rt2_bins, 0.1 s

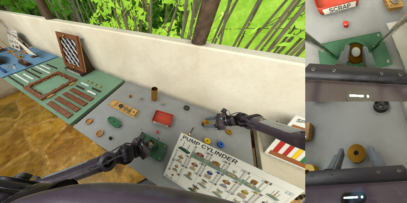R 572 -355 39, 28 65 -70, 92 -39 0, 58. L 366 47 58, 54 -46 -71, -65 -76 -1, 30. Base. Camera 134 7 711, 67 7 -74, 10 -99 0

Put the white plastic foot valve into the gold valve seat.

0 128 128 128 128 128 128 120 126 129 130 128 128 128 172 128 128 128
